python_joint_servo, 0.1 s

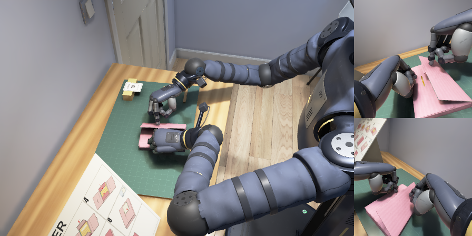R joints 32 19 -34 98 55 -54 5, 568 11 74, 3 52 -85, 78 53 35, 0, tips 21 44 80, 17 49 125, 6 43 74, -10 40 66, -22 39 60. L joints 75 34 -108 117 3 -81 128, 548 76 45, 44 -23 -87, -88 -32 -36, 0, tips 21 -44 80, 17 -48 125, 6 -44 75, -10 -40 66, -23 -38 60. Torso joints 688. Base. Camera 269 675 872, 22 -64 -73, -95 -32 -1
right.servo_j([0.566, 0.339, -0.590, 1.703, 0.961, -0.945, 0.091])
right.gripper.move(0.000)
right.move_thumb(0.021, 0.044, 0.080)
right.move_index(0.017, 0.049, 0.125)
right.move_middle(0.006, 0.043, 0.074)
right.move_ring(-0.010, 0.040, 0.066)
right.move_little(-0.022, 0.039, 0.060)
left.servo_j([1.317, 0.598, -1.893, 2.044, 0.057, -1.410, 2.232])
left.gripper.move(0.000)
left.move_thumb(0.021, -0.044, 0.080)
left.move_index(0.017, -0.048, 0.125)
left.move_middle(0.006, -0.044, 0.075)
left.move_ring(-0.010, -0.040, 0.066)
left.move_little(-0.023, -0.038, 0.060)
torso.move(0.688)
base.move(0.000, 0.000, 0.000)

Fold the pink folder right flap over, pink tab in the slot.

right.servo_j([0.557, 0.326, -0.605, 1.670, 0.986, -0.919, 0.045])
right.move_thumb(0.021, 0.044, 0.081)
right.move_index(0.016, 0.049, 0.125)
left.servo_j([1.314, 0.598, -1.894, 2.040, 0.061, -1.407, 2.231])
left.move_index(0.017, -0.047, 0.124)
left.move_middle(0.006, -0.044, 0.074)
left.move_little(-0.022, -0.039, 0.060)
